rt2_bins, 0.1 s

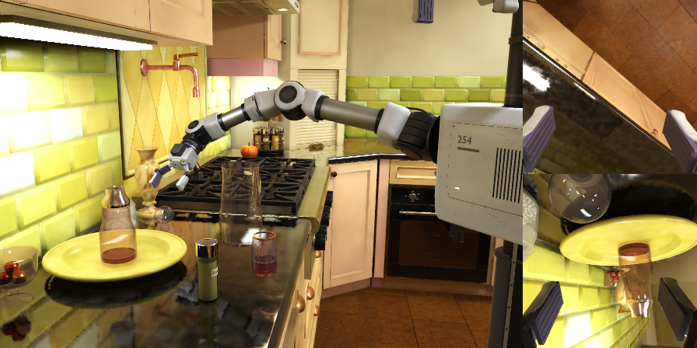R 622 -677 144, 66 42 -62, -52 85 3, 87. L 563 247 515, 0 0 -100, 0 100 0, 96. Camera 1026 628 451, -47 -86 -20, -88 48 0

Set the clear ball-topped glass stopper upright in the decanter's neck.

0 117 118 121 128 130 127 19 128 128 128 128 128 128 0
